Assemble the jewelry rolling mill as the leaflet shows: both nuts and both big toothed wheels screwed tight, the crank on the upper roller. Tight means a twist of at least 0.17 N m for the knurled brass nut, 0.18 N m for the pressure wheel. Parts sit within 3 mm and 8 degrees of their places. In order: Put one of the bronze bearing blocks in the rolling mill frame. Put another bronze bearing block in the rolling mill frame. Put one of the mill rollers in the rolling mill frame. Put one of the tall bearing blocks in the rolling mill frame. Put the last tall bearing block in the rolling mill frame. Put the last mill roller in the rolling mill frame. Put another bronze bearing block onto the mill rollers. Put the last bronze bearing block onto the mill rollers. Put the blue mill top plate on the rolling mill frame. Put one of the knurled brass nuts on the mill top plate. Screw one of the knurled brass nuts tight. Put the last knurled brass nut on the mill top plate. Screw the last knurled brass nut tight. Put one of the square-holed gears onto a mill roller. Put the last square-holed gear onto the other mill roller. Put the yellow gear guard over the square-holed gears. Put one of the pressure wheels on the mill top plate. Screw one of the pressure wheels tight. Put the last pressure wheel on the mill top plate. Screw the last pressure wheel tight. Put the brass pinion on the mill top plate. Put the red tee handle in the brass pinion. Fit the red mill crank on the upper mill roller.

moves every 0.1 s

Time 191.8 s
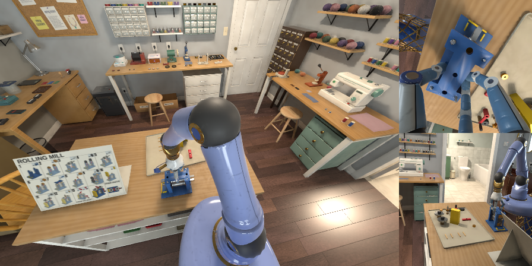C545 R472664334500600497481503598027t500450646i506504646m494504646e509541295

Rt500477498
Rt500489499
Rt500505500
Rt500511502
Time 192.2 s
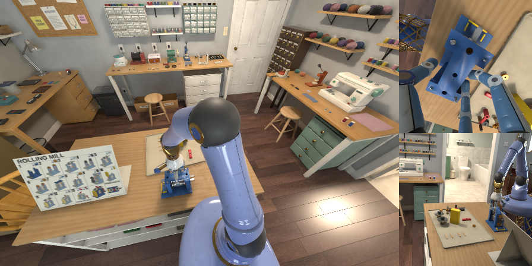C545 R472664334501600497481503598043t500438645i512507647m488507647e509541295

Rt500510501
hold
hold
hold
R499499501
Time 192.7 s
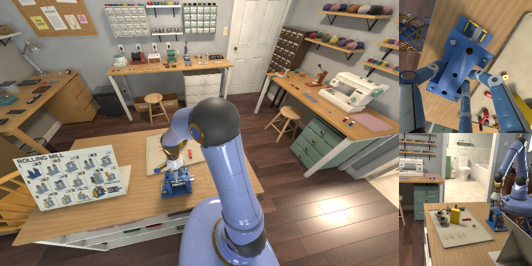C545 R472664334501600497481503598039t500445646i512507647m488507647e509541295

R499497502
R499489502
R499482504500497500500
R495482517500488500500
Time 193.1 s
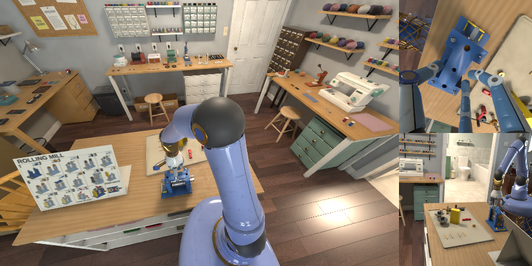C545 R471658337501600497477503597039t500445646i512507647m488507647e510540294

R491487531501477501500
R490496535501470501500
R491503533501467501500
R491508529501466501500
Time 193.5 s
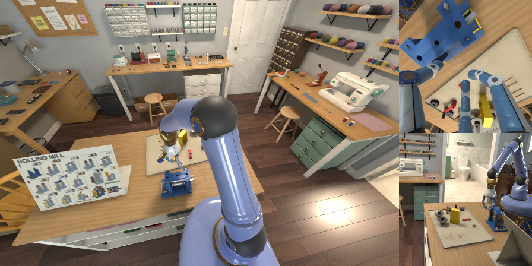C545 R467657351501600497437502578039t500445646i512507647m488507647e510544302

R492511527501466501500
R493512526501466501500
R493513525502466501500
R493516523502466500500
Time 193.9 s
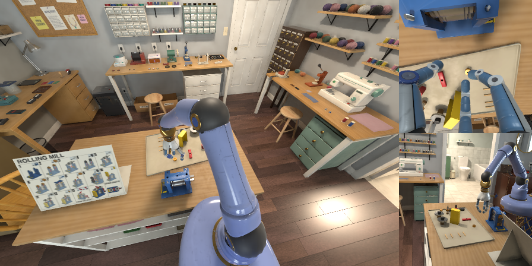C545 R464662361501600498409501542039t500445646i512507647m488507647e508552313

R493518523501467500500
R493523523501467501500
R494527522501468501500
R496528516501476500500
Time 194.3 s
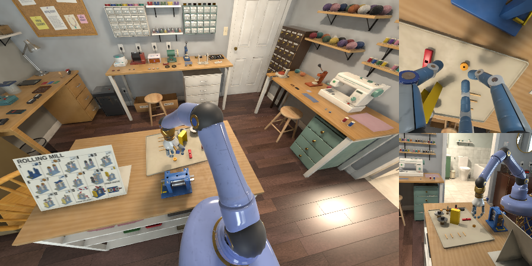C545 R461672370501600499400501493039t500445646i512507647m488507647e507562324

R497526510501485500500
R499515504502493501500
R500505500
hold
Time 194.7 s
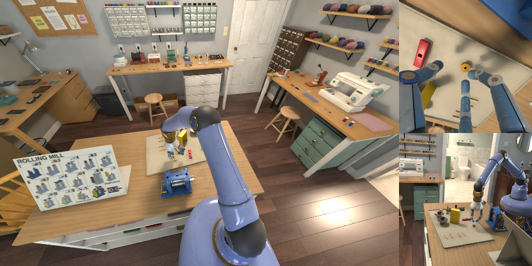C545 R460679373501600500402501479039t500445646i512507647m488507647e506567327

R500499500500500500500
hold
hold
Rt500510501i503502500m497502500
Rt500509501
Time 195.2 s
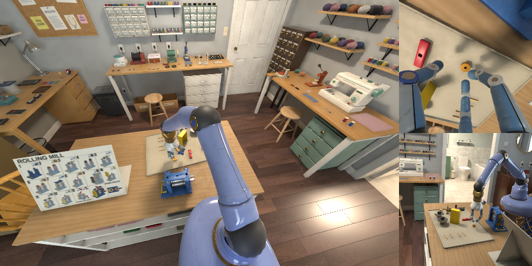C545 R461679373501600500402501479038t500447646i512507647m488507647e506567327

Rt500509501
Rt500508500i503502499m497502499
Rt500508500i503502499m497502499
Rt500508500
